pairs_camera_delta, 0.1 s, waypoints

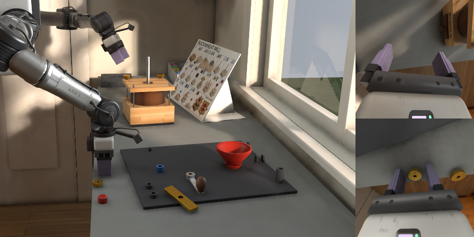R -212 142 1369, -2 95 30, 15 30 -94, 50. L -241 -260 2035, 48 85 21, -11 29 -95, 94. Base. Camera 563, 2 -95 -30

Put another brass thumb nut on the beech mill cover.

R: position x=+0 y=+0 z=+0 grip=-40 | L: position x=+0 y=+0 z=+0 | base forward=+0 left=+0 turn_left=+0.0
